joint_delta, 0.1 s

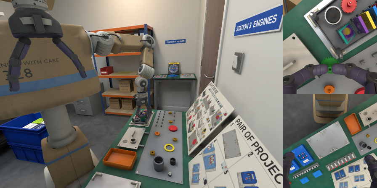R joints 134 -10 -91 85 -84 44 98, 284 10 1228, 0 0 -100, 0 100 0, 126, tips 0 -74 146, 0 74 147. L joints 38 93 -97 129 -37 -31 21, 109 447 857, 0 0 -100, -1 100 0, 4, tips 0 11 129, 0 -10 130. Torso joints 604. Base. Camera 674 -28 1287, -72 60 -34, 66 75 -7

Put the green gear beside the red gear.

R501500500499500500499500 L472583379488686536343496t500496498i500508496 B500500500
